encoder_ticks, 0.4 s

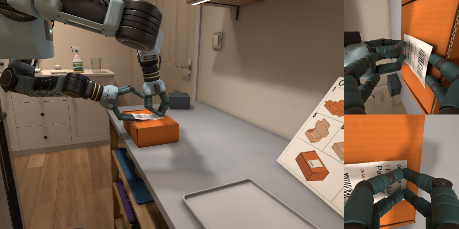R joints 76 25 -99 96 63 -74 77, 474 -48 83, 21 0 -98, 98 1 21, 0, tips 19 -3 127, 19 7 128, -19 7 128, -19 -2 127. L joints -23 -6 -54 107 -78 -55 63, 384 -51 119, 93 -1 -37, -37 -1 -93, 73, tips 18 46 129, 19 -42 131, -19 -43 131, -19 46 128. Torso joints 774. Base. Camera 175 -873 335, 38 88 -28, 92 -39 3
2915,2327,918,3144,2769,1210,2924,0,19,-3,127,19,7,128,-19,7,128,-19,-2,127,1787,1977,1436,3271,1155,1425,2770,73,18,46,129,19,-42,131,-19,-43,131,-19,46,128,774,0,0,2048

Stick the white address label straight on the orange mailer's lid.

2914,2327,917,3142,2769,1211,2922,0,19,20,113,19,-29,101,-19,-31,100,-19,32,100,1766,1990,1418,3285,1137,1411,2776,92,18,65,127,19,-43,130,-19,-43,131,-19,66,126,773,0,0,2048
